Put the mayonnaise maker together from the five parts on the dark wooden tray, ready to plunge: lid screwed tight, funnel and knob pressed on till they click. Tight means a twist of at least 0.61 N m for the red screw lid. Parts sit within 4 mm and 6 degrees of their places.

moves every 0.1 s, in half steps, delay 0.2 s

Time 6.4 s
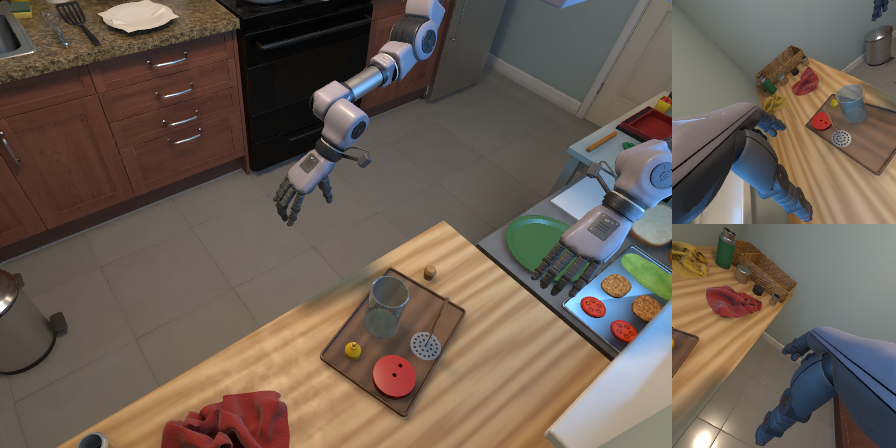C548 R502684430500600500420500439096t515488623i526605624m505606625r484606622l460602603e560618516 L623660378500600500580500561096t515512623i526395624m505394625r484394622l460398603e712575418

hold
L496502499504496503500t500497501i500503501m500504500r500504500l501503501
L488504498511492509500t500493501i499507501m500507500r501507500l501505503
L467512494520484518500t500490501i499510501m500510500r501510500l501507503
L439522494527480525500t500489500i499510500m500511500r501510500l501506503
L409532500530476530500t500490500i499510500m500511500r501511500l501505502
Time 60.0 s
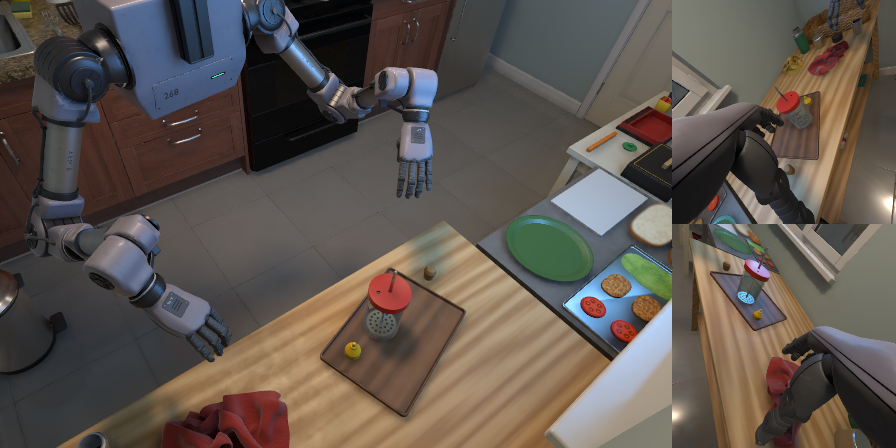C548 R450699357500600500598500478096t515488623i526605624m505606625r484606622l460602603e368686404 L559680459501600500501500600096t515519619i527387620m505387622r483387618l459391599e518678534

R557516503533512492500 L540510432t500501500
R588522507541514489500 L550516401l499497498
R611528514543514486500 L543520380
R617532517540514485500 L528522369
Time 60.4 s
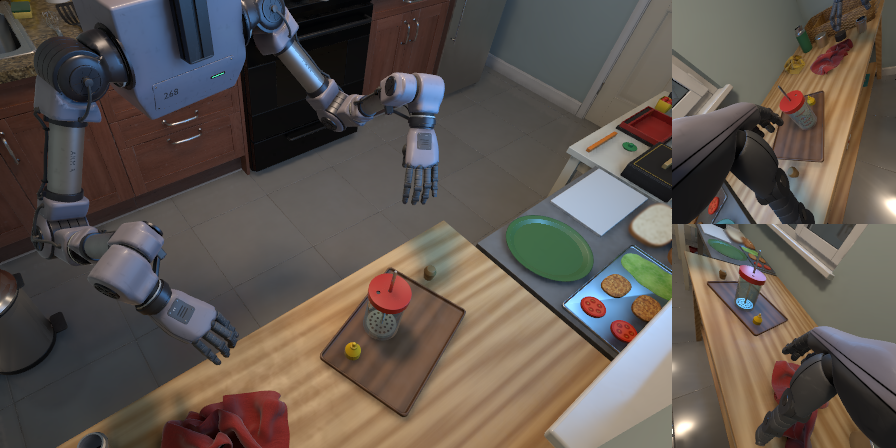C548 R456701358503599514596500473096t515488623i526605624m505606625r484606622l460602603e374687404 L563682453500600500501500600096t515520618i527387619m505386621r483386617l459393600e518679521

R619536519538514485500 L505526366l500500499
R621536519536514483500 L487528365500498498500l500501500
R621536519536514483500 L465532367
R618538521536514483500 L446534378
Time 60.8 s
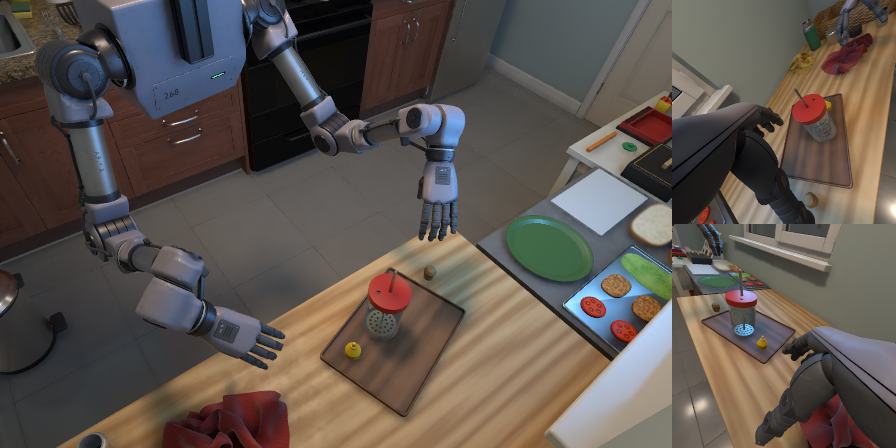C548 R477706362514591538594501465096t515488623i526605624m505606625r484606622l460602603e398690408 L570685431499600500502500600096t515520619i527386619m505386621r483386617l458390598e514675490

R618538523534514482500 L432538394
R622540523534516480500 L426542409
R620540523534516480500 L442540439
R616540525536516479500 L461532467500500500500
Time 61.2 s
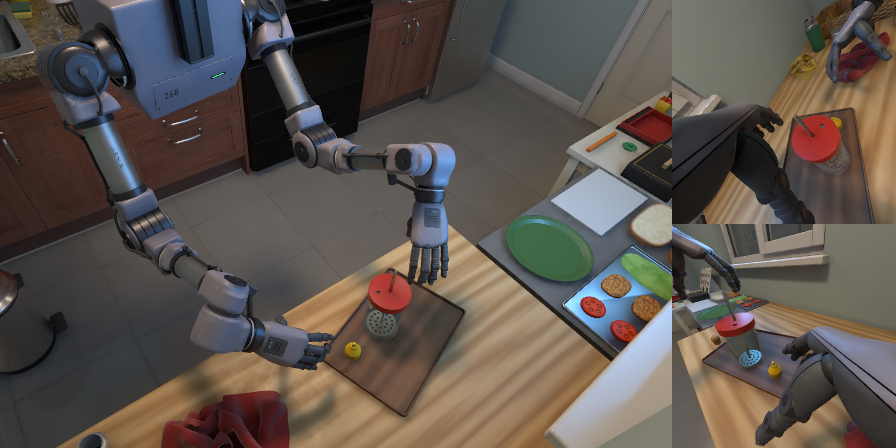C548 R506714368530573561590501456096t515488623i526605624m505606625r484606622l460602603e416687410 L560693402500600500501500600096t515520619i527386619m505386621r483386617l459391598e502670471

R602536527532516480500 L484518486
R586532525528514480500
R563528522524512483500 L500502500
R542522517519510488500
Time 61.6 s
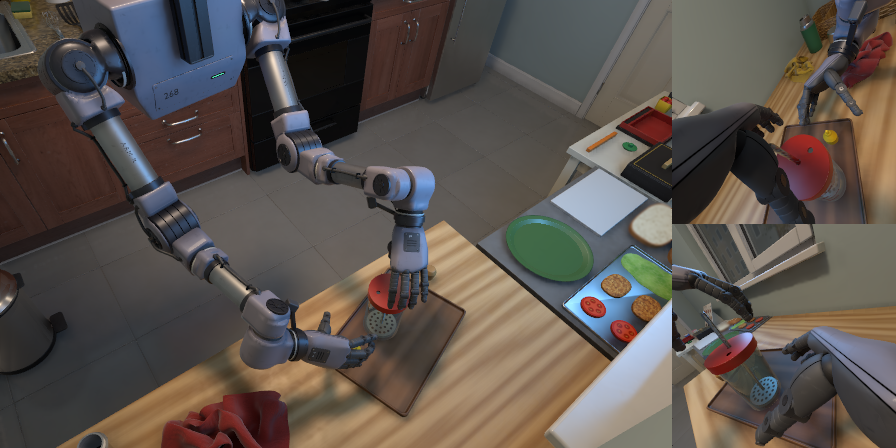C548 R530721374545551573585500447096t515488623i526605624m505606625r484606622l460602603e431679407 L551699393500600500501500600096t515520619i527386619m505386621r483386617l459391598e494670466

R524514511511508493500
R508508503505506495500
hold
hold
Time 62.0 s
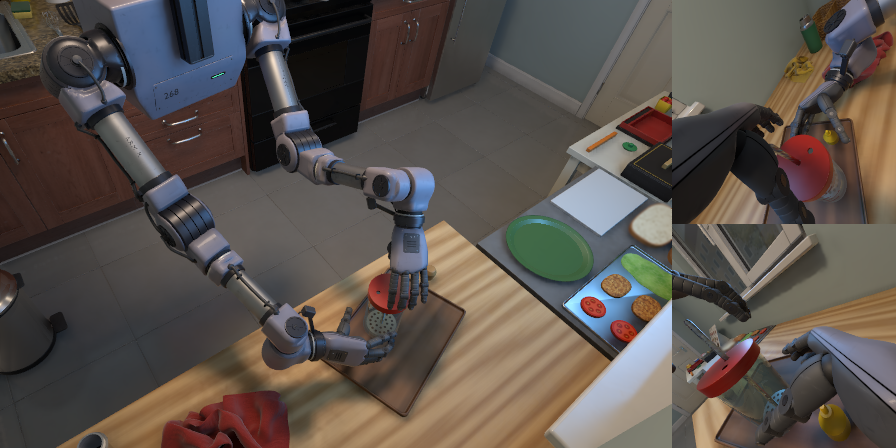C548 R541724379554535576582500442096t515488623i526605624m505606625r484606622l460602603e440669401 L551699393500600500501500600096t515520619i527386619m505386621r483386617l459391598e494670466

hold
hold
R507500509 L500512498
R515500520 L498526498
R524500533 L498536498
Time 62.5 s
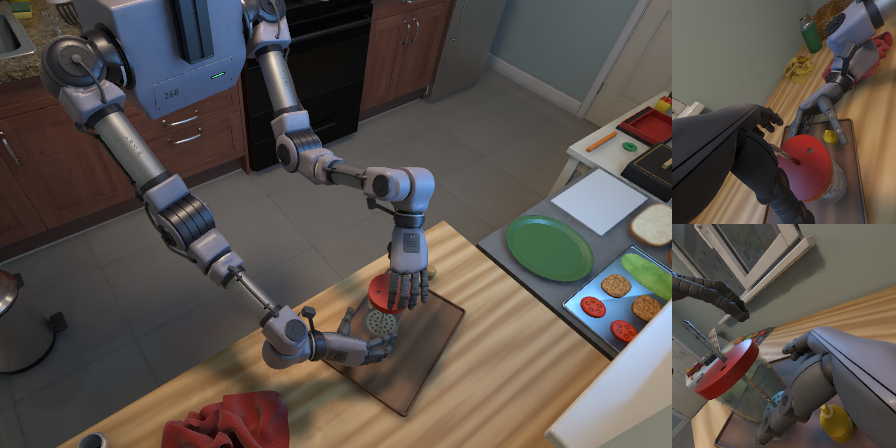C548 R541725379555534576581500441096t515488623i526605624m505606625r484606622l460602603e441668401 L551700393500600500501500600096t515520619i527386619m505386621r483386617l459391598e494670466

R529500541 L500536498
R532500542 L500532498
R529500539 L500526500
R522500533 L498516500
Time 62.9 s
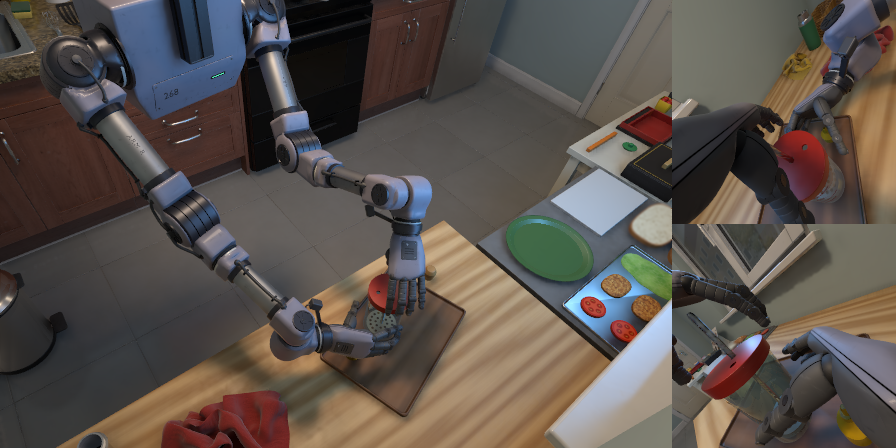C548 R545725385555534576581500441096t515488623i526605624m505606625r484606622l460602603e443669404 L551706392500600500501500600096t515520619i527386619m505386621r483386617l459391598e493671467

R515500522 L500506500
R510500513
hold
hold
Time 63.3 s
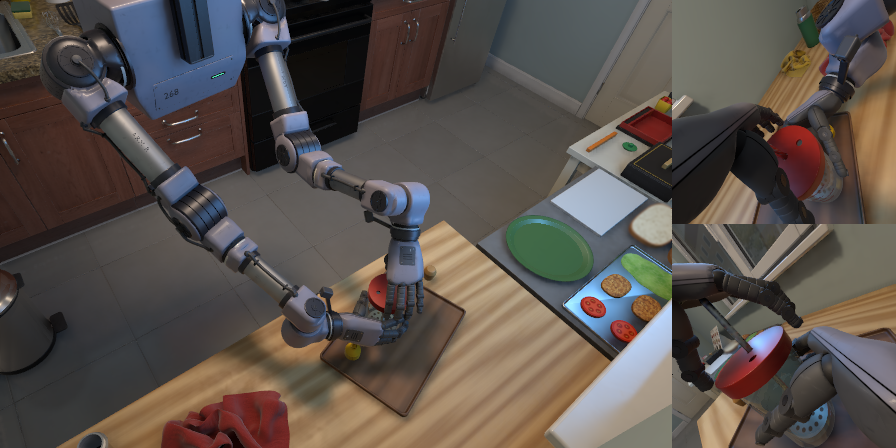C548 R550725392555534576581500441096t515488623i526605624m505606625r484606622l460602603e446668408 L551709392500600500501500600096t515520619i527386619m505386621r483386617l459391598e493672467

Rt500502500m500498500r500498500l500499501 Lt500497501i500501501m500502501r500500501l500501501
Rt500505501m500495500r500495500l501496502 Lt500494503i500504503m500505503r500504503l501504504
Rt500508501m500492500r501492500l501494503 Lt500491505i499507505m500508505r501508505l502507505
Rt500509501m500490500r501490500l502493503 Lt500490505i499510505m500510504r501510504l502509506
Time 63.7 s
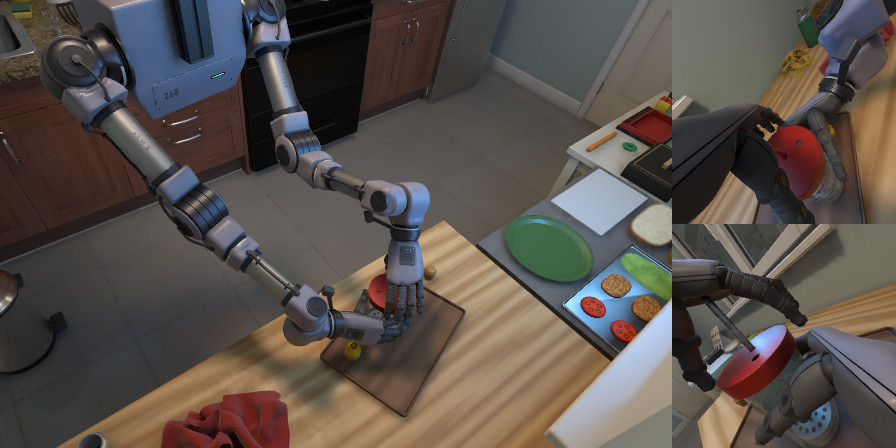C548 R550725392555534576581500441096t515488623i526606624m505606625r484606622l460602603e446668408 L551709392500600500501500600096t515520619i527386620m505386621r483386617l459391598e493672467

Rm500489500r501490500l501494503 Lt500499501i499511504m500511502r501511502l502508505
Rt500501500m500495500r500499500l501494502 Lt500499500i499511502m500511500r501511500l502507504
Rt500517501i499492502m500497500r500498500l500501500 Lt500494502i500501501m500499500r500503500l501502501
Rt501535500i499483504m500494500r500498500 Lt500475505i500507502m500502501
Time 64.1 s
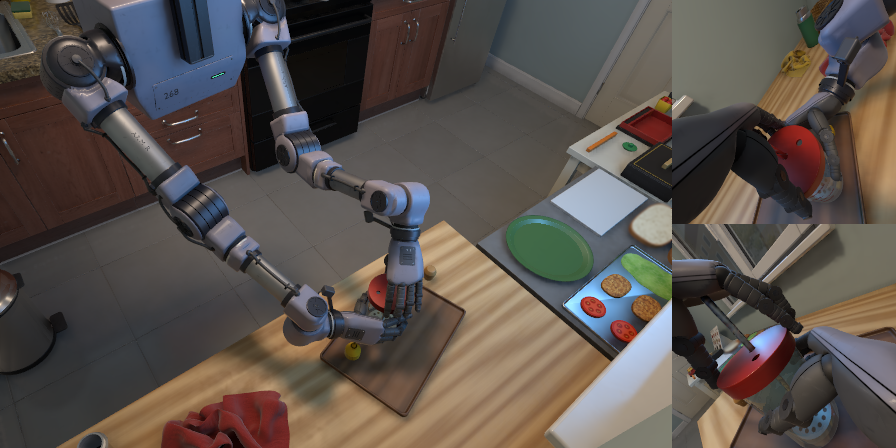C548 R551725392555534576581500441090t515496624i526606624m505597625r485596622l462594607e446668408 L551709392500600500501500600096t515511623i526396625m505397626r484397622l461400604e493672467

Rt502549495i498477504m500489500r500494501 Lt501459503i499516503m500508501r500498500
Rt502546495i499481503m500487499r500492501 Lt502456501i498523504m500513500
Rt503547493i499479503m500484499l500498501 Lt502455501i498528504m500518500r500501500l500499500
Ri499479503 Li498528504r500504500l500501501
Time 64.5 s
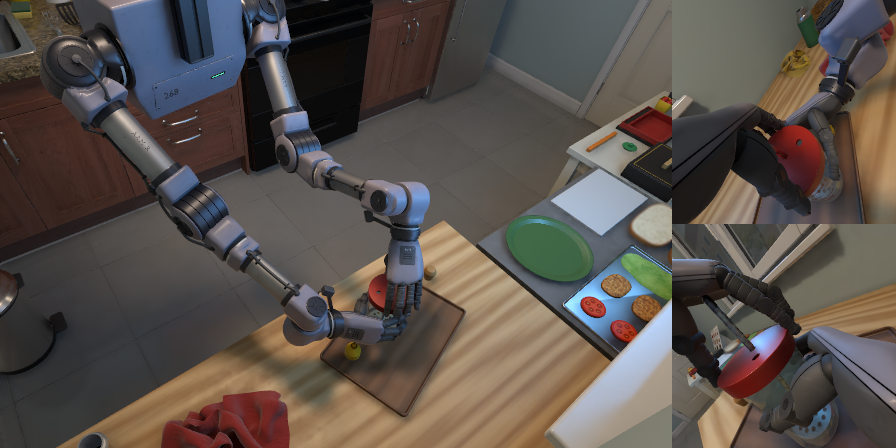C548 R550725392555534576581500441085t515499624i525601626m505597625r485597621l462595607e446668408 L551709393500600500501500600096t515508624i526396625m505397626r484400622l462404606e493672467

Ri499480503 Li498528504
Ri499480503 Li498527504
hold
L500502500498502500500
L500502500498512500500
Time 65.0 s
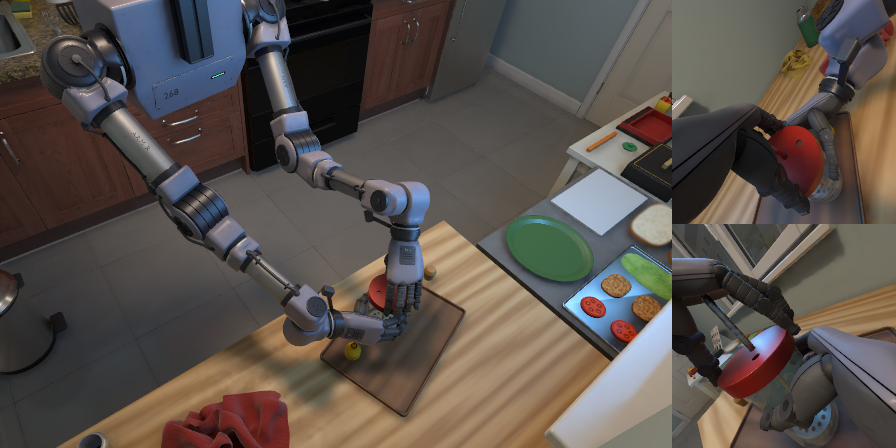C548 R550725392555534576581500441084t515499624i525600626m505597625r485597622l462593608e446668408 L551709393500600501501499600094t514507625i526397625m505398626r485403622l462407607e493672467

L500502498500524500500
L500502498500530500500
L500502500498534500500
Ri499481503 L498504500498534500500
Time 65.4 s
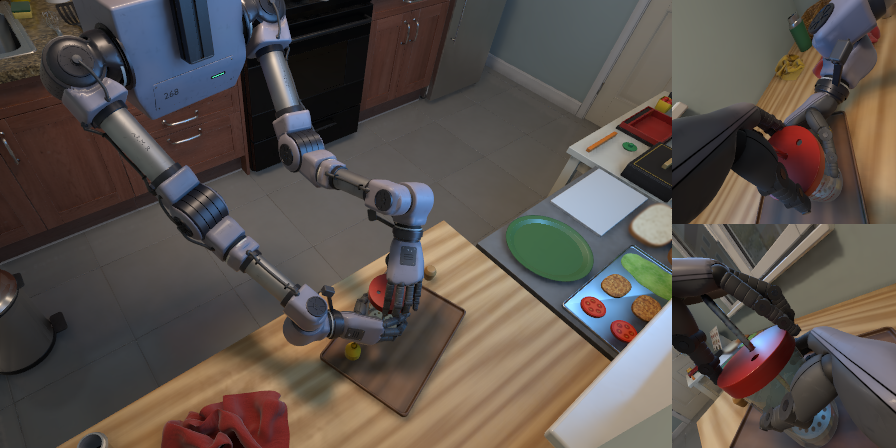C548 R551725392556534576580500441084t516499624i525600626m505597625r485597622l462593608e446668408 L551709392500600501510499599094t516507625i526397625m505398626r485404622l462407607e495671467

L498502500500532500500
L496502501500526500500
L496504501498520502500t498457501i498528504
R500500500500500500500t501547494i499481503 L500500500500496500500
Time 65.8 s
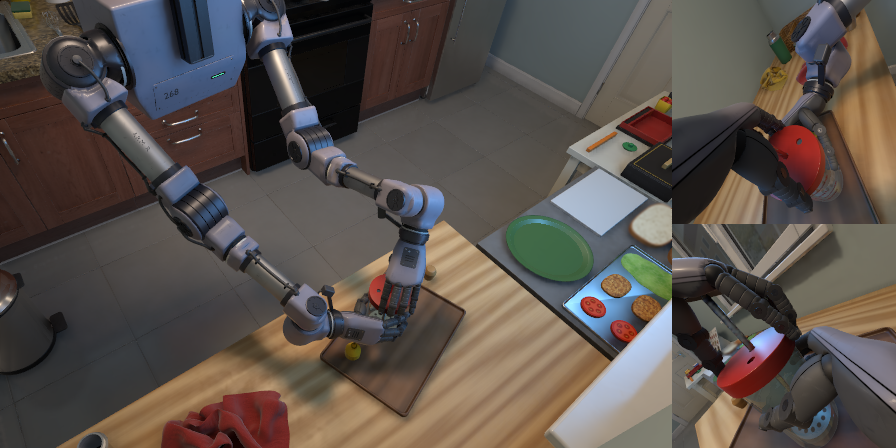C548 R551725392557534575580499440084t516499624i525600626m505596625r485596622l462593608e446668408 L551709392501600500529499596094t518506625i526397625m505398626r485404622l462406607e500667466

hold
Rt500547494i499481503
Ri499481503 L500500500500504500500
Ri499481503
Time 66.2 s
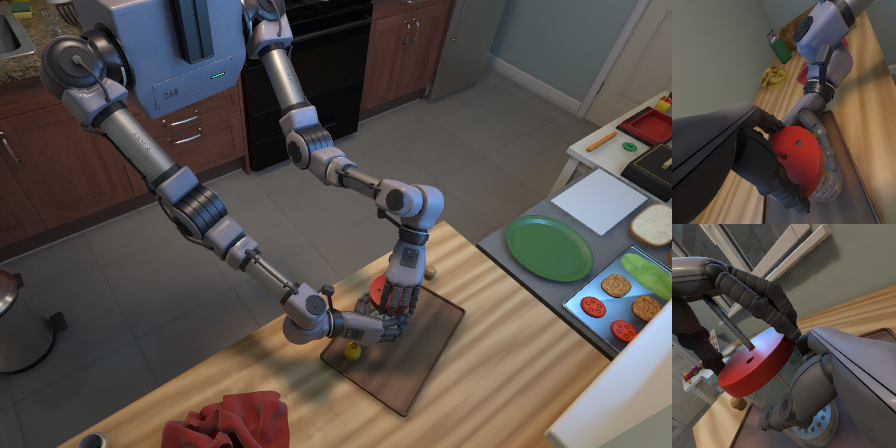C548 R551725392558534574579499439084t516499624i525600626m505596625r485596622l462593608e445669409 L551709392501600501528499596094t514507625i526397625m505398626r485404622l462406607e500667466

R500500500500500500500i499481503
Ri500481503
Ri500481503
Ri500482503
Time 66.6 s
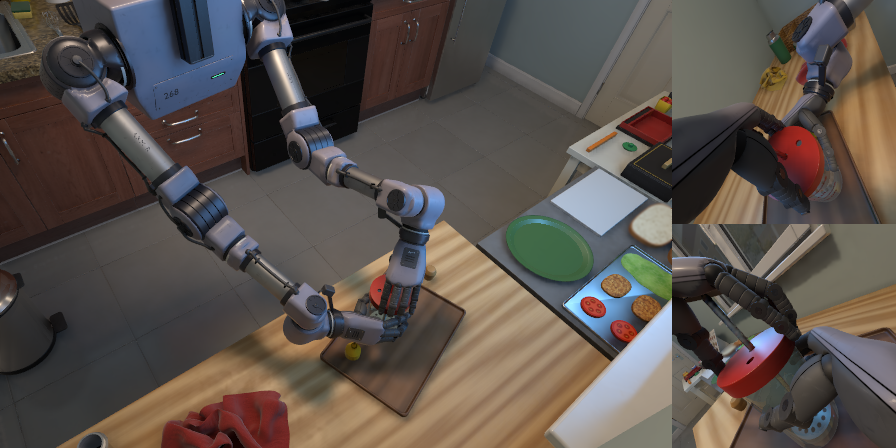C548 R551725392559534574579499438084t516499624i525600626m505596625r485596622l462593608e445669409 L551709392501600501528499596094t514507625i526397625m505398626r485404622l462406607e501667466

Rt499539497i500485503m500488500r500494501 Lt501465502i498523503m500514500
Rt499515501i500494501m500495500r500498500 Lt500487502i499508502m500505500l500499500
Rt500499500i500499500m500501500r500501500 Lt500501500i500499500m500499500
Ri500501500l500501500 Lr500499500
Rm500501500r500501500 Li500500501m500499500r500498500l500499500
Rt500501500i500501500m500501500r500501500l500502499 Lt500499500i500501500
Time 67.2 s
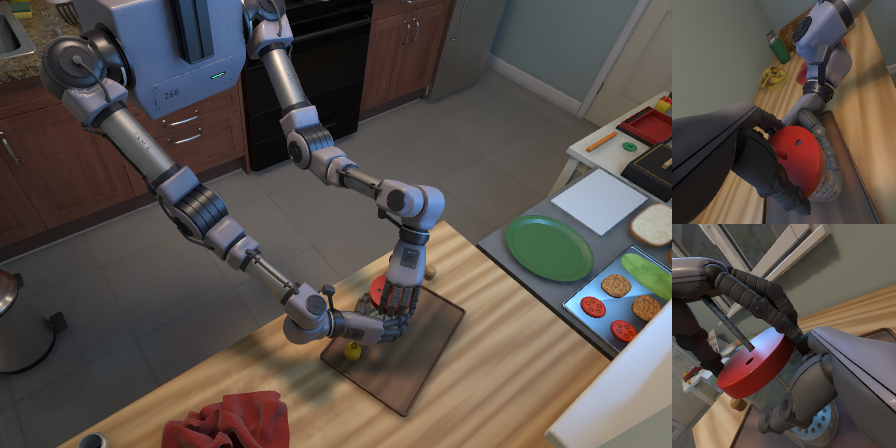C548 R551725391558534574579499438086t516497624i525600626m505597625r485597622l462593608e445669409 L551709392501600501528499596096t514508624i526396625m505397626r485404622l462406607e501667466

Rt500499500i500501500m500503500r500503500l499504498 Lt500501500i500498499m500497500r500497500l500498499
Rt500494499m500506500r499506500l498507497 Lt500506497i501493497m500494498r499492500l499494497
Rt499490498i500501500m500508500r499508500 Lt500511494i501491495m500491496r499487497l497488493
Rt499493499l498508496 Lt501509495i501494496r499488496
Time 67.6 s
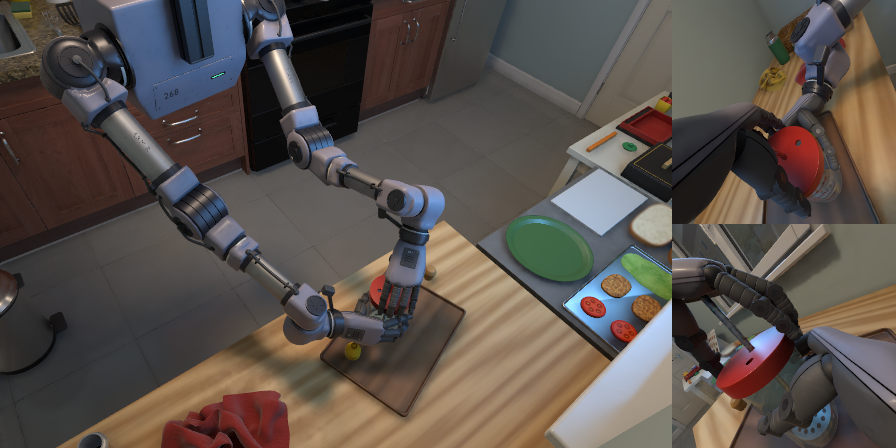C548 R551725391558534574579499439092t516495624i526604625m505599625r485599622l462593608e446669409 L551709392501600501529499596096t514510624i526394624m505394626r485401622l462406607e501667466

Rt499497500i500501500 Lt501505498i500498499l498493496
Lm500499499
Ll499497498
Ll499496497
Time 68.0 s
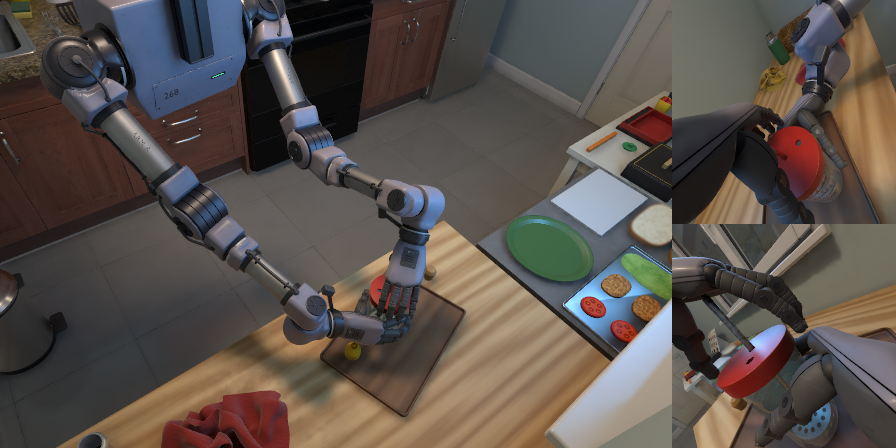C548 R551725392558534574579499439096t515487623i526606624m505606625r484606622l460602603e446669409 L551709392501600501529499596096t515520619i527387620m505387622r483387618l460396602e501667466

Ll499496497
hold
Ll499496497
Ri500501499
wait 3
Ri500503499
hold
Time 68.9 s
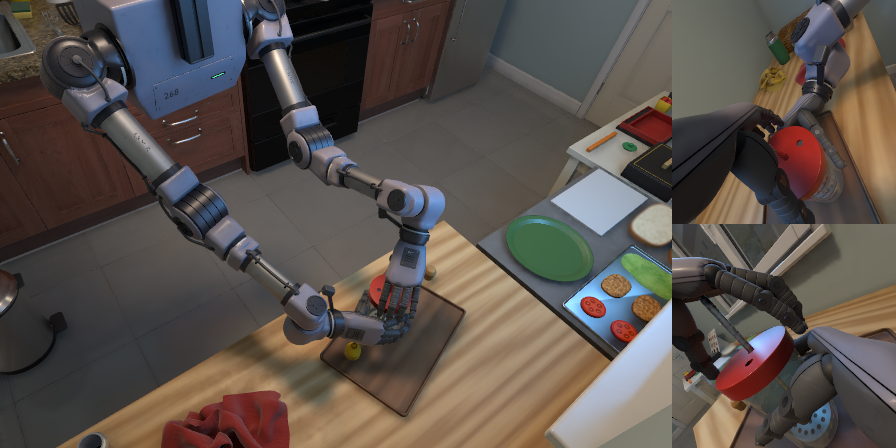C548 R551725391558534574579499439096t515487623i526604625m505606625r484606622l460602603e446669409 L551709392501600501529499596096t515519619i527388621m505387621r483387618l459392599e501667466

Ri500504498
Ri500501499
R500500500
hold
hold
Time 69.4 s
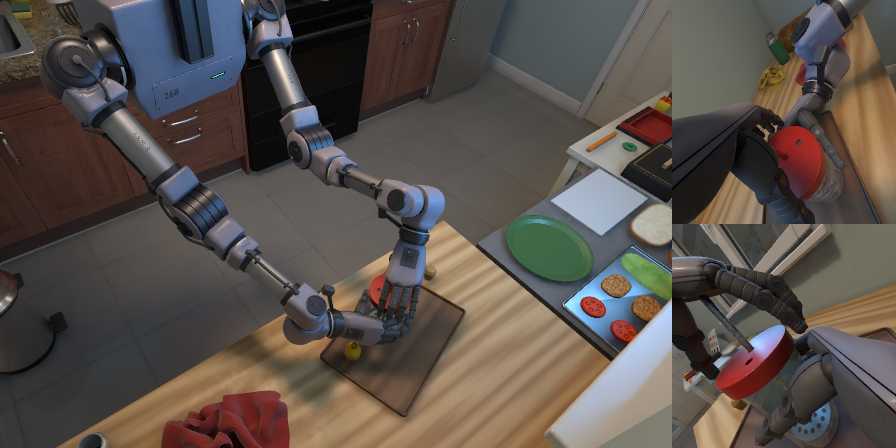C548 R551725392558534574579499439096t515487623i526605625m505606625r484606622l460602603e446669409 L551709392501600501529499596096t515519619i527388621m505387621r483387618l459392599e501667466

Ri500503499
Ri500504499
hold
Ri500501499
R500500498i500499500 L500498500
